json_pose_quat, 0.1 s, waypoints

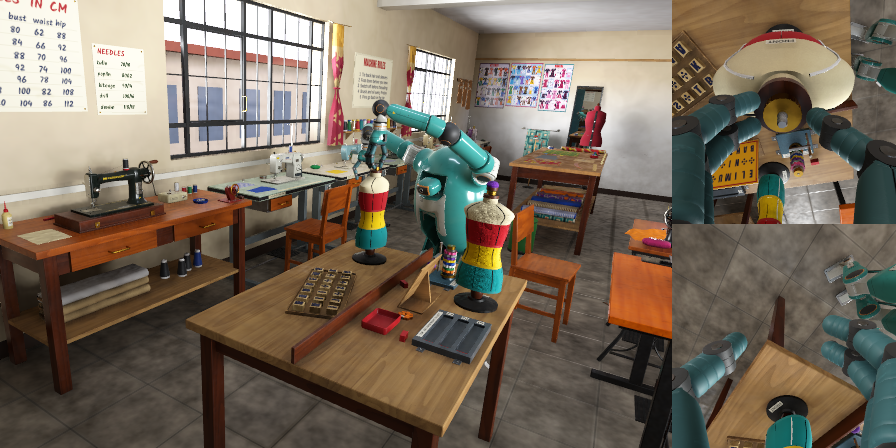R 295 -331 1072, 1 0 -100, -86 51 -1, 59, tips 0 -39 146, 12 38 146, -12 38 147. L 541 56 1210, 1 0 -100, -99 -15 0, 36, tips 0 27 146, 12 -27 147, -12 -26 147. Base. Camera 1797 1561 1492, -55 -79 -27, -82 56 5
{"right": {"position": [0.295, -0.331, 1.072], "rotation": [0.004, -0.496, 0.868, -0.004], "gripper": 0.059, "thumb": [0.000, -0.039, 0.146], "index": [0.012, 0.038, 0.146], "middle": [-0.012, 0.038, 0.147]}, "left": {"position": [0.541, 0.056, 1.210], "rotation": [0.001, -0.759, 0.651, -0.002], "gripper": 0.036, "thumb": [0.000, 0.027, 0.146], "index": [0.012, -0.027, 0.147], "middle": [-0.012, -0.026, 0.147]}, "base": [0.000, 0.000, 0.000]}

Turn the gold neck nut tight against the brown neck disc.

{"right": {"gripper": 0.060, "thumb": [0.000, -0.040, 0.146]}, "left": {"position": [0.541, 0.055, 1.208], "rotation": [0.001, -0.890, 0.456, -0.002], "index": [0.012, -0.026, 0.147]}}
